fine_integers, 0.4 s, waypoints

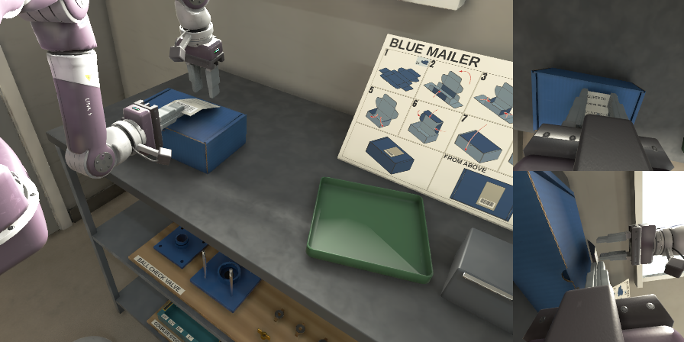R 497 -11 118, 100 8 -2, 2 0 100, 0. L 604 0 130, 15 2 -99, 8 -100 -1, 40. Base. Camera 27 -558 505, 65 45 -62, 59 -80 4
49656,-1096,11793,11793,12825,12576,24,60358,-49,12955,-31119,-1264,-2372,3962,0,0,0

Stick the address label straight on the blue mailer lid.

49294,-1138,10313,11670,12745,12667,0,60248,-57,9262,-31120,-1263,-2347,3962,18,6,1
